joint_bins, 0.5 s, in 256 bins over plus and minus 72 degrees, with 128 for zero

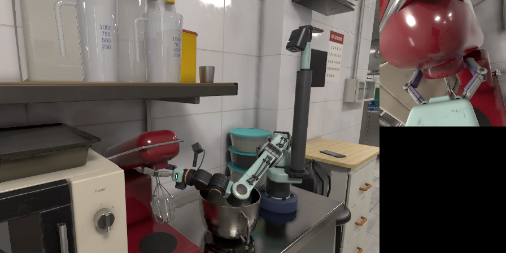R joints -72 83 -33 35 73 22 41, 462 377 285, 94 -32 9, -30 -94 -17, 92. Camera 290 1055 526, 9 -98 -17, -100 -10 0

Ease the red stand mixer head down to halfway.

119 91 165 178 131 102 139 255
